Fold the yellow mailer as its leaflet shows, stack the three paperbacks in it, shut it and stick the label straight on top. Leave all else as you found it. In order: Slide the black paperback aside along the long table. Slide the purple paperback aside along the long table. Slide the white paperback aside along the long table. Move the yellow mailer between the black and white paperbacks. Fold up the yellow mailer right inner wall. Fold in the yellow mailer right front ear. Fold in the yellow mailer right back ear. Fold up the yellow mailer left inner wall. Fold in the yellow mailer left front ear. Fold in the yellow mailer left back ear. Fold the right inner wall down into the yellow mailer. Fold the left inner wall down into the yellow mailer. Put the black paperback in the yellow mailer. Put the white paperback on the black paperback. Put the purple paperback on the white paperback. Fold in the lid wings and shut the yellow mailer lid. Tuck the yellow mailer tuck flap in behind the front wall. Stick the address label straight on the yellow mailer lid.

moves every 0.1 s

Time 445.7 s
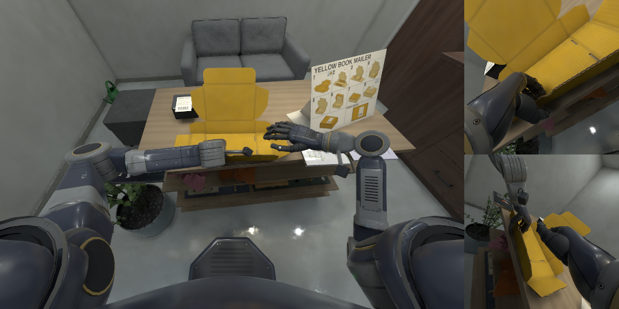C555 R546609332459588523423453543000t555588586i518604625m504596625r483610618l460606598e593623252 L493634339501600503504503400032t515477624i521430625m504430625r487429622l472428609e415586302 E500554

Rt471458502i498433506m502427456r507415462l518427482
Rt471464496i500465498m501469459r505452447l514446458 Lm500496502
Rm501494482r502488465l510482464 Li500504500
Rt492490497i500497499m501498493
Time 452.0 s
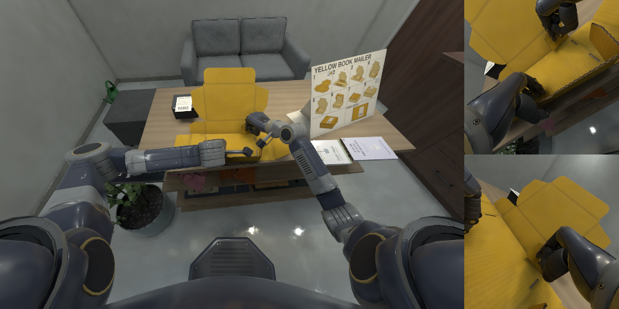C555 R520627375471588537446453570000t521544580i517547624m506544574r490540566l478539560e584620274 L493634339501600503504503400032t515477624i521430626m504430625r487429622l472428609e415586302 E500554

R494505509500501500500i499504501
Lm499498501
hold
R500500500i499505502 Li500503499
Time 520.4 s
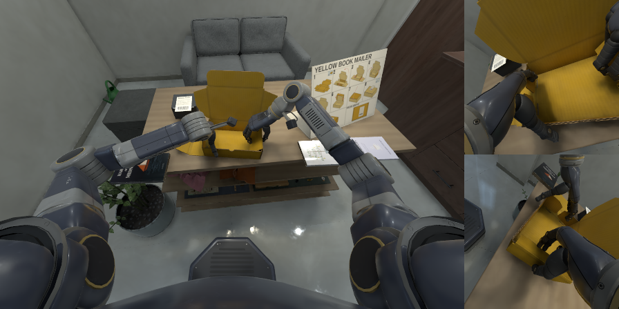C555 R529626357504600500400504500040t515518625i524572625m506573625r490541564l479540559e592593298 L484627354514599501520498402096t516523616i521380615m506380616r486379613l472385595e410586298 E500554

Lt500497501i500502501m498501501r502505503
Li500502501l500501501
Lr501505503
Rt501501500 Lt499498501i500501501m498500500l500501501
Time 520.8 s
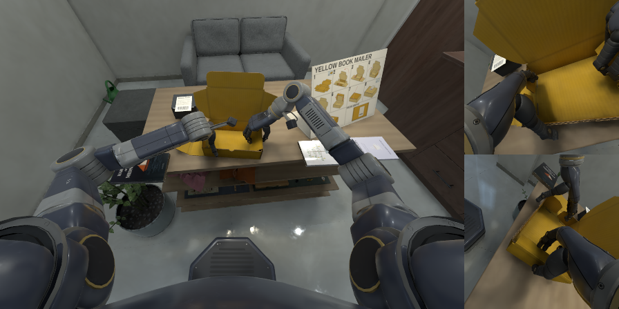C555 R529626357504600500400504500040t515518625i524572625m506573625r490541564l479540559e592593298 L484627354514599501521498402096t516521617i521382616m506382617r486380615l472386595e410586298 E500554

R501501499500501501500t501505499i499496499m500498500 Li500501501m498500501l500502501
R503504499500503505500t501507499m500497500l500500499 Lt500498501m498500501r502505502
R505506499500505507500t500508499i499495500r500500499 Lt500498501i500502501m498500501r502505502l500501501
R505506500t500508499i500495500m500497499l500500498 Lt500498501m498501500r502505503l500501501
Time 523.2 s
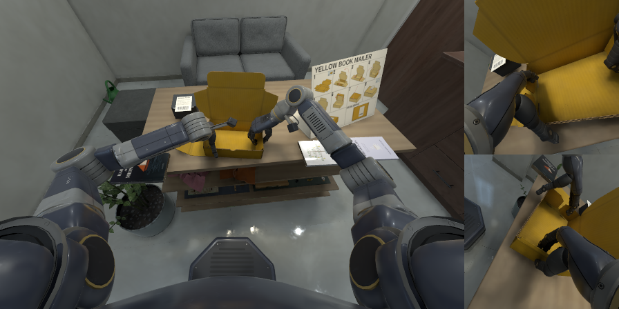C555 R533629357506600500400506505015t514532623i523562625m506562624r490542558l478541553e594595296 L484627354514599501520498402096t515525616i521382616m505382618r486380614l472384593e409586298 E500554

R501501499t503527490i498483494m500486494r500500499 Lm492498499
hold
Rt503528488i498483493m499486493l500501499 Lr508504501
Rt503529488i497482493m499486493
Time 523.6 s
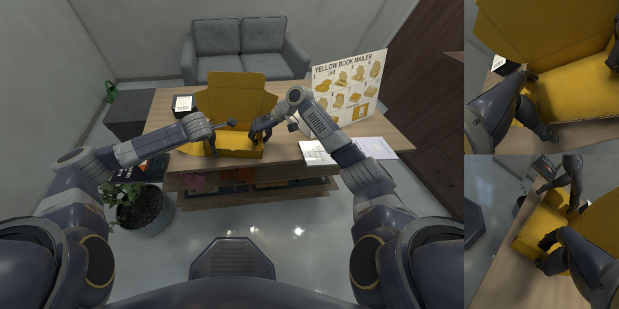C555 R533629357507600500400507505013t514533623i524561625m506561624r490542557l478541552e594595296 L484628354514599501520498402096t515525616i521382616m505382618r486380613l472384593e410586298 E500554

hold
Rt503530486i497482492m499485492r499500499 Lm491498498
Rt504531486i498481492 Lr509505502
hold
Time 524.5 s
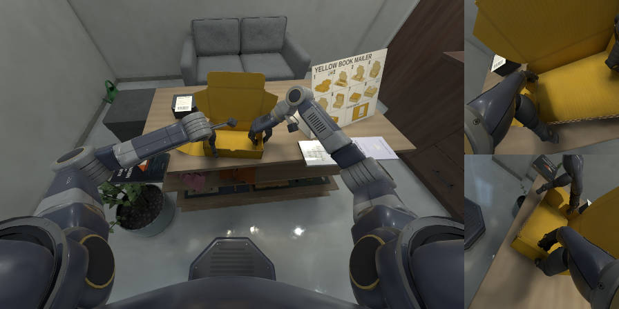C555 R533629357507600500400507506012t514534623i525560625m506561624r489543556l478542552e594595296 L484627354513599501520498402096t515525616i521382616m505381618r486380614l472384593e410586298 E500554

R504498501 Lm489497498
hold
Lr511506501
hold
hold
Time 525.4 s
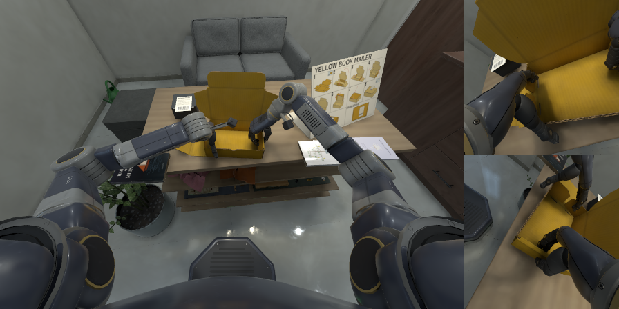C555 R534630358521598499402521504009t514535623i524559625m506559623r489543556l478542552e592591299 L484628354513599501520498402096t515525616i521382616m505381618r486380614l472384593e410586298 E500554

R499505498 Lm487496497r512507502
R500504499500499498500
hold
Lr513508502
hold
Lm486496497
Lr513508502
hold
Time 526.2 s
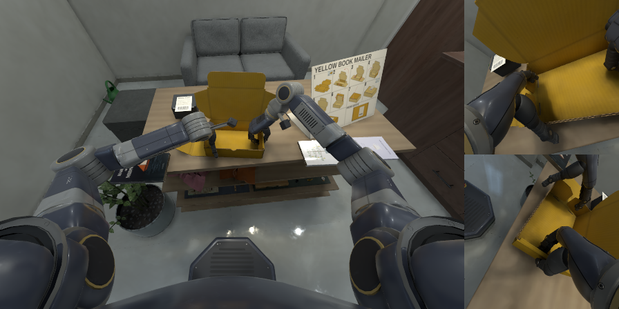C555 R534630358523597499403523503008t513534623i520558624m505558623r490543556l477542551e591590301 L484628354513599501520498402096t515525616i521382616m505382618r486380613l472384593e410586298 E500554

R501504500500500501500t504526489i500485494m500489495 Lr514509502
R502505499500500507500t503522491i500487494m500491496 Lm485496497
R503506499500500514500t502519493i500489495m500493497
R504508499500500517500t502517494i500490496m500494497
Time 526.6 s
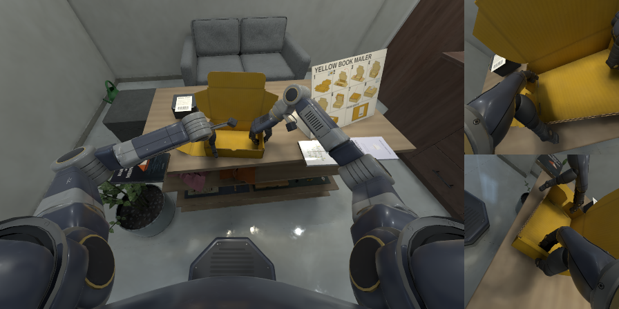C555 R534630358509600500400509503009t513533623i522557624m505557623r489544555l477542551e593594298 L484628354513599501520498402096t515525616i521382616m505382618r487380613l472384593e410586298 E500554

R505510499501501517500t502516495i500491497m500496498
R506514499500501516500t504519494i499495498m500497499e504518484
R506517499499501513500t503519494 Lm484496497
R506518499498502508500m500498500 Lr515510503
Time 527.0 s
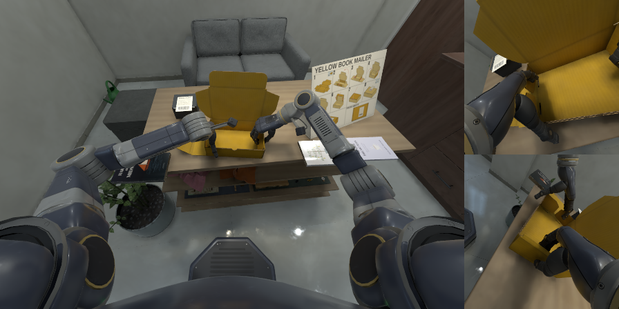C555 R534630359491600503400491502012t514530624i523556624m505556623r489545556l477542551e595599293 L484627355513599502519499402096t515525616i521382616m505381618r486379613l472384593e410586299 E500554

Rt502520494i500496498m500498499 Lr515511503
Rt502520494 Lm483497497
Rm500498499
Rt502519494i499496499 Lr515512504
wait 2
R506513500t504528490i498491497m500494497r500498500l501500501 Lm482497497r516513503
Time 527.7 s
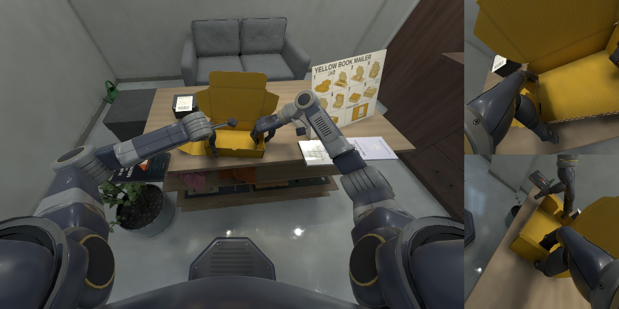C555 R534629359491599504400490502013t514529624i523557624m506557623r489545556l477542551e595599293 L485627355513599502519499402096t515525616i521382616m505381618r486379614l472384593e410586299 E500554

R507508501t505536485i498487495m500490495
R506504501t505536484i498487494l501500500
R505503501497503502500t505537483i498486494m499490495r500499499
R504502500 Lm482496496
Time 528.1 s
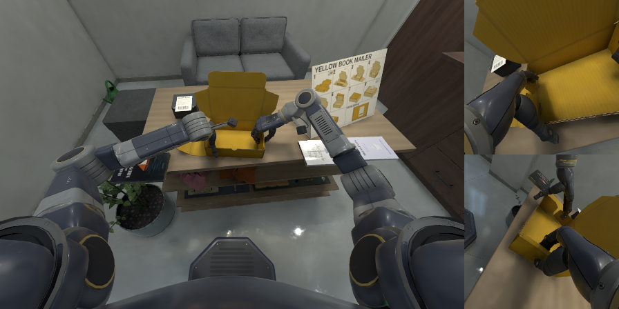C555 R534629359491600502400491502008t515531624i522555624m506555622r489544557l478541551e595598293 L484627355513599501519499402096t515525616i521382616m505382618r487380614l472384593e410586298 E500554

R503503499498502501500 Lm481496496
R502503499498502495500
R501504499497502488500m500490494
R500506499497502485500 Lr517513503
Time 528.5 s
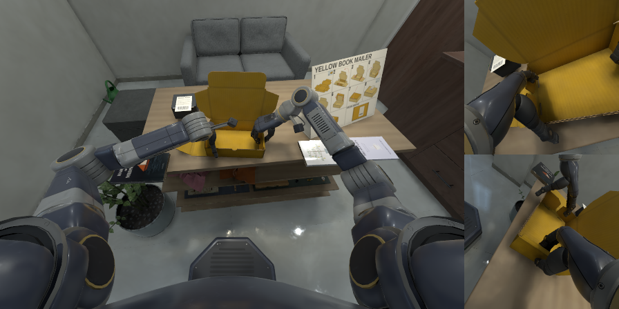C555 R535629358502600501400502503006t515534623i522555624m505555622r489544556l478541551e594596295 L484627354513599501519499402096t515525616i521382616m505382618r487380614l472384593e410586298 E500554

R499506499498501484500 Lm481495495
R499507499499501484500t505531485m500490495e493484514 Lm480495495
R498508499499501484500
R499510499498501486500
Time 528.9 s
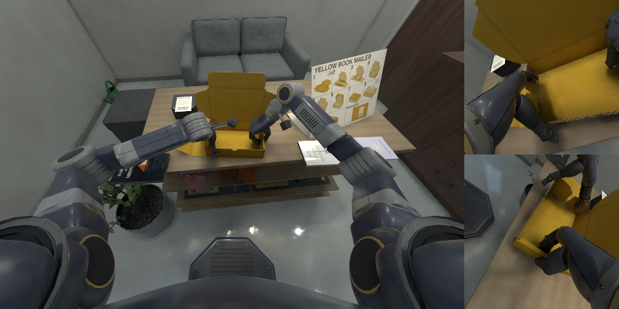C555 R535630358526596500404526504004t515535623i522553623m505554621r490543556l478541551e591589301 L484628354513599501519498402096t515525616i521382616m505382618r487380614l472384593e410586298 E500554

R500511499498500490500
R501510499499500494500t505534484i498490496m500492497
R502510499 Lm479494494r517513503
hold
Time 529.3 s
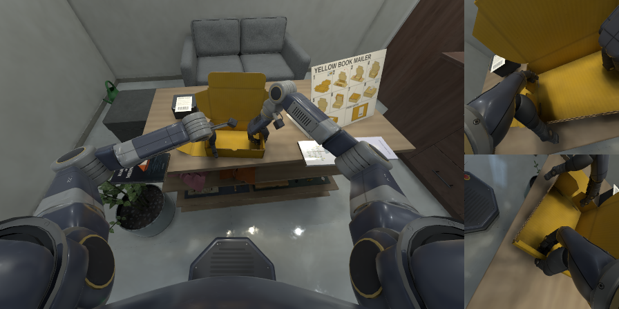C555 R534631359534594499406534504005t515534623i521552622m505554620r489543556l478541551e589587304 L484628355513599501519498402096t515525616i521382616m505382618r487380614l472384593e410586298 E500554

hold
Lm478494494r518513503
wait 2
R501512499499500495500 Lr518514503
R501515499499500494500
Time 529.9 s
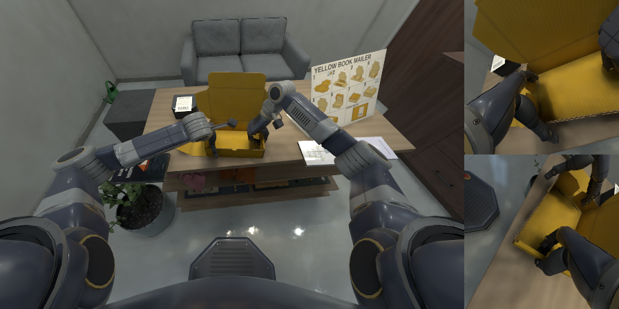C555 R534631359535594499406535504005t515533623i521552622m506554620r490543556l478541551e589587304 L484628355513599501519498402096t515525616i521382616m505382618r487380614l472384593e410586299 E500554

R501517499499500494500
R501518499499500494500
R501518499 Lm478494495
R502518499 Lr518515503
hold
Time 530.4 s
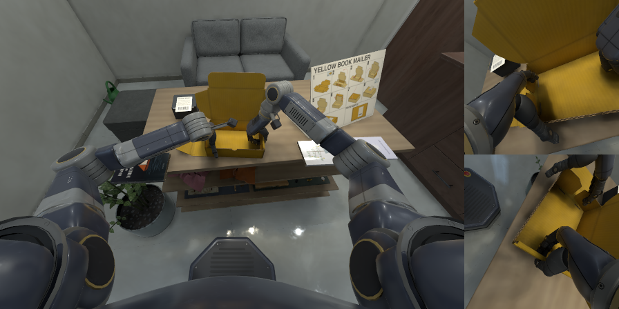C555 R534631359537593499407537504005t515532623i521552622m506553620r489543556l478541551e588587305 L484628355513599501519498402096t515525616i521382616m505381618r487380614l472384593e410586299 E500554

hold
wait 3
R501509499499500498500t502519494i500495498m500496499 L499500502t500498501m493499499r506506503l500501501
R501501499499500501500t499500500i500499500m500499500 L499500503t500493503i500502501m497502500r502503502
R501498499499500507500t500498500i500501500m500501500 Lt500486505i499506503m499504501r501502501l500501501
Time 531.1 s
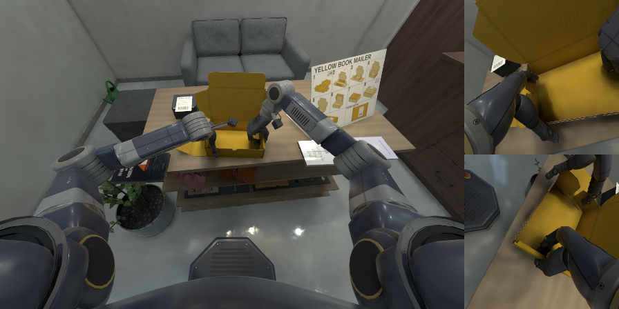C555 R534631359535594498406535504006t515532623i522553622m506554621r489543556l478541551e588587304 L484628355513599501520499402096t515523617i521382616m505383618r486380614l472385594e410586299 E500554

R501496499500500512500t500500499i499500500m500500499 L499500500t500484505i499508503m499504501
R502495498501500516500t500500499i500501500m500502500 Lt500492503i500503501m498501501r502506503l500504503
R503495498502500517500m500501500 Lt500501500i500498499m498499500r502507504l500504504
R503497498501500518500t500497500i500503499m500505500e509513486
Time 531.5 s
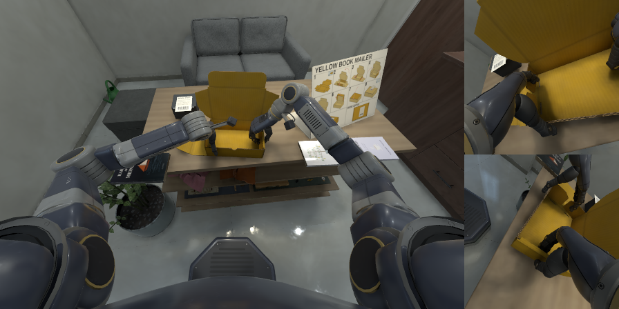C555 R534630358516599499401516504011t514530623i521555623m506555620r489543556l478541551e593593297 L484627355514599501520498402096t515514620i521388619m506386620r486381615l472388596e410586298 E500554

R503499499501500518500t500499500i500500499m500502500 Lt500501500r501507504l500502502
R504500499501500518500 Li500500501r502501500l500496497
R504500499501500518500t501505500i502504502m500505504r501497510l501498508
R505501499501500517500t502517496i501498500m500500502r501497508l501498507 Lt500501500m498499501r502504501l500500499
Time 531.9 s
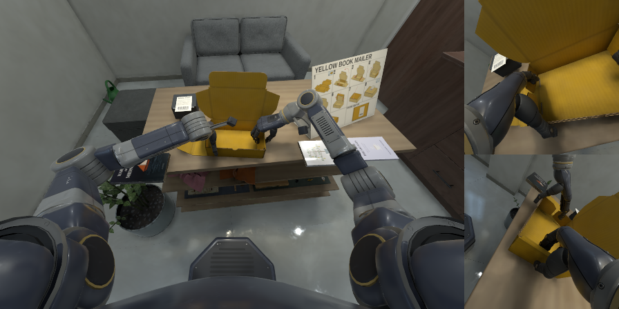C555 R534629358484599501401484504018t514527623i522560624m506560622r490543557l478540553e595600291 L484627355514599501520498402096t515516620i521386619m506386620r486380615l472387596e410586298 E500554

R505504499500500515500t504530489i500490496m500492497r500499504l501500503 Lt500503499m498498500r502502500l500499499
R503507500499500511500t504534485i498483493m500486493r500500498l500500498 Lt500504498i500499499m498498499
R502508500499501508500i498486494m500489495r500501498l500500498
R501507499498501505500t504533485i498489496m499492497r500500498l500500498 Lt500504498i500498499m498497499r502503501
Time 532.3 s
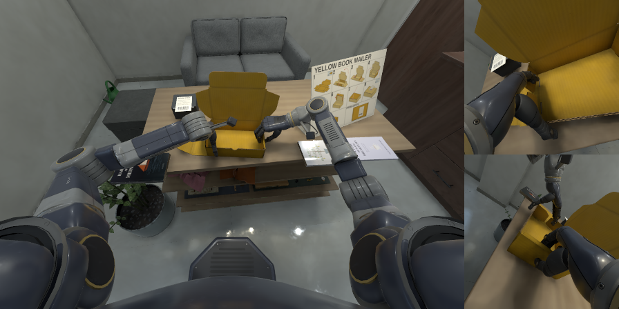C555 R535628359467594503406467503007t515533623i523554622m507555621r490544560l479540555e594604288 L484628355514599501520498402096t515520618i521385618m506385619r485380614l471386595e410586298 E500554

Rr500500498l501501498 Lm497497499r503504502
Ri498488495l501501498 Lm497497499
Rt504531486m500491496l500501498 Lm496497499r503505502
R500500500500500500500 L500500500500500500500t500501500m496496499r504505502
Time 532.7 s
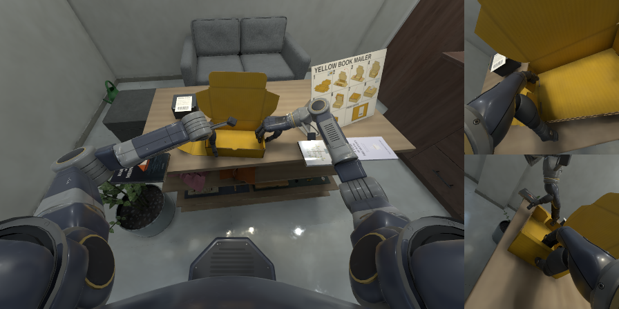C555 R536628359466594503406466503005t515535622i523555623m505555622r490545560l479541553e594605287 L484628355514599501520498402096t515522617i521384618m506385619r486380614l471386595e410586298 E500554

Rl500501498 Lr504506503
R499500499 Lm496496498r505506503
Rt503528487i498486494m499490495r500499498l500501499 Lm495496498r505507503
hold
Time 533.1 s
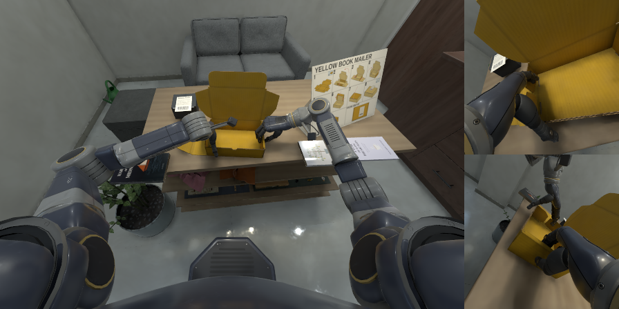C555 R536628358466594503406466503005t515536622i523555623m507556623r490544558l479542551e594605287 L484628355514599501520498402096t515523617i521384618m506384620r486380614l472386595e410586298 E500554

Rt504532485i497483493m499487494 Lr505508503
R498502499 L500500498
R497505498497501500500 L500500497500501500500m494495498r506508503
R497506498 L500500497r506509503
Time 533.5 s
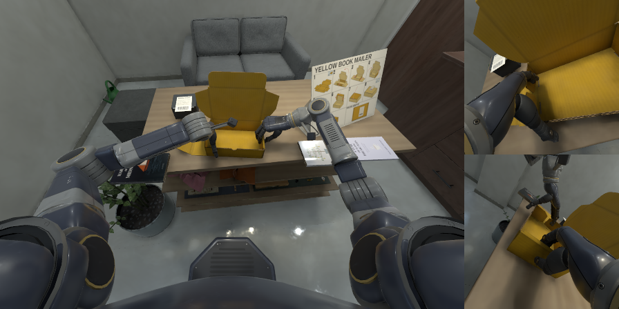C555 R535628359466594503406466504004t516536623i526554624m509555623r490544557l478542551e594605287 L484628355513599501520498402096t515523617i521384618m505384620r486381614l472386595e410586298 E500554

hold
Ri493484492r500499499 Lm494495497r506509503
hold
Lm493495497
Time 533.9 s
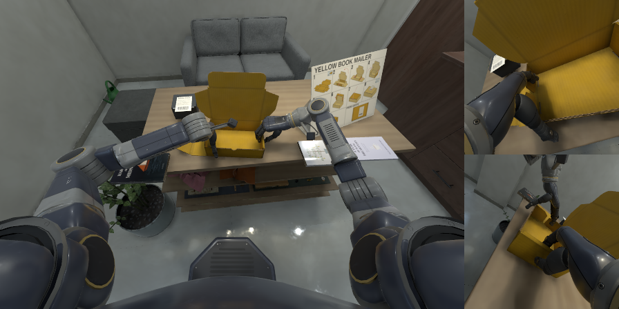C555 R535628359466594502406466504004t516535623i519554624m508555623r490544557l478542551e594605288 L484628354513599501519499402096t515523617i521384618m505384619r486381615l472386595e410586298 E500554

Lm493494497r507509504
R498508499498500496500
R497509499498500491500 Lr507510504
R496512499498500487500
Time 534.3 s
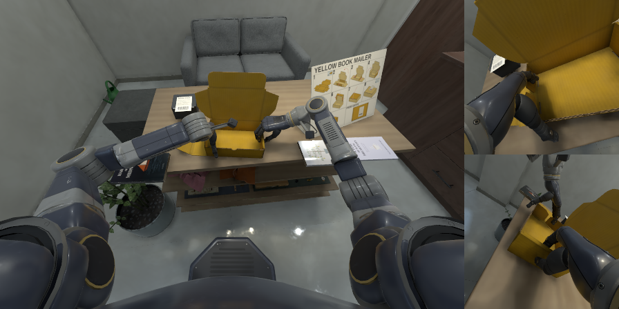C555 R535628359472596502404472504004t515535623i518554624m508555623r490543556l478542551e594603289 L484628355513599501518499402096t515523617i521384618m505384619r487381615l472386595e410586298 E500554

R496515499498500486500t504534483i502486494 Lm492493497
R496518499498500486500 Lr507511503
R496521499497500487500
R496521499497500490500 Lr508511503
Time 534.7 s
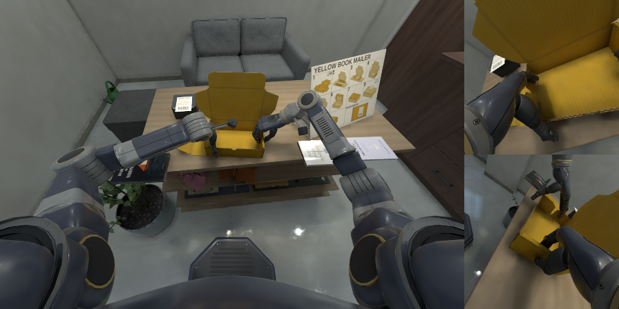C555 R535629360490599502401490505003t516536623i523554624m509554622r490543555l478542551e594600293 L484628355513599501518498402096t515523617i521384618m505383619r487381615l472386595e410586299 E500554

hold
R498520498 Lr508511504
hold
Lm491493496
Lr508512504
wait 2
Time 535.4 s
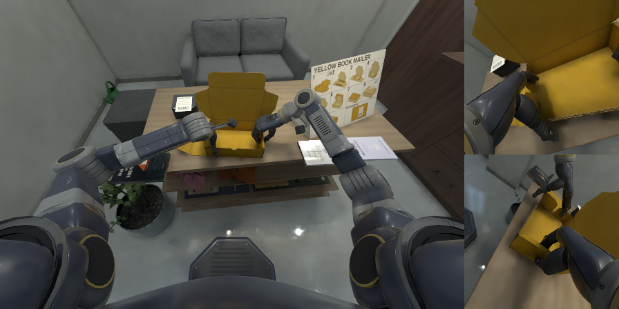C555 R535629360494600502400494505003t516536623i523554624m509554622r490543555l478542551e594599294 L484628355513599501518498402096t515523617i521384618m505384619r487381615l472386595e410586299 E500554

R499521498498499503500t503531486i498488495m497491496
R500522498498499506500t502525490i498491497m497493498 Lm490493496r508513504
R499522498498500504500t502521492i499493497m498495499
Rt501519494i499494498m499496499
